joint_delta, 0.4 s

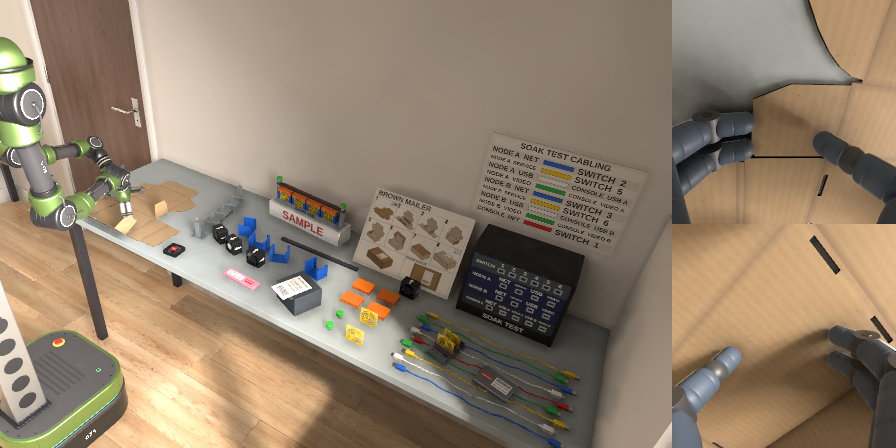R joints -20 -1 92 21 -57 141, 483 -43 20, 4 -4 -100, -62 -79 1, 73, tips 0 -45 146, 12 44 147, -12 45 147. L joints 4 20 60 49 -85 82, 575 153 3, 0 -15 -99, 5 -99 15, 43, tips 0 30 130, 12 -29 130, -12 -30 130. Torso joints 708. Base. Camera -584 -1607 1143, 74 41 -54, 52 -85 7

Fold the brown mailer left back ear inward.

R499497482503517492501t500498501i500500500m500497502 L493497512502498512499t500500500i500500500m500502502 T499 B500500500
